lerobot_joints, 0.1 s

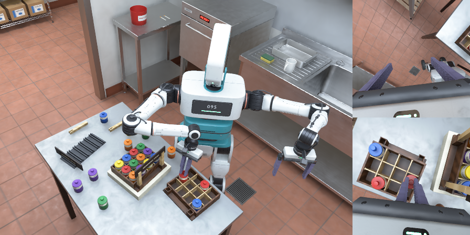R joints 94 30 -96 128 -102 93 -54, 370 -115 101, 23 -13 -97, -48 -87 0, 17. L joints 116 66 -96 98 103 -106 32, 432 378 249, 0 0 -100, -1 -100 0, 128. Torso joints 397. Base. Camera 1325 -121 1406, -72 -4 -69, -9 100 4
{"right_j1.pos": 94.2, "right_j2.pos": 30.5, "right_j3.pos": -96.3, "right_j4.pos": 127.5, "right_j5.pos": -101.9, "right_j6.pos": 93.3, "right_j7.pos": -53.9, "right_grip.pos": 13, "left_j1.pos": 115.8, "left_j2.pos": 66.4, "left_j3.pos": -96.3, "left_j4.pos": 97.7, "left_j5.pos": 102.8, "left_j6.pos": -105.6, "left_j7.pos": 32.1, "left_grip.pos": 100, "t1.pos": 397.1, "forward.pos": 0.0, "left.pos": 0.0, "turn_left.pos": 0.0}

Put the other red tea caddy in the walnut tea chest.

{"right_j1.pos": 94.1, "right_j2.pos": 30.4, "right_j3.pos": -96.4, "right_j4.pos": 127.5, "right_j5.pos": -102.1, "right_j6.pos": 93.3, "right_j7.pos": -53.9, "right_grip.pos": 0, "left_j1.pos": 115.8, "left_j2.pos": 66.4, "left_j3.pos": -96.3, "left_j4.pos": 97.7, "left_j5.pos": 102.8, "left_j6.pos": -105.6, "left_j7.pos": 32.1, "left_grip.pos": 100, "t1.pos": 397.1, "forward.pos": 0.0, "left.pos": 0.0, "turn_left.pos": 0.0}
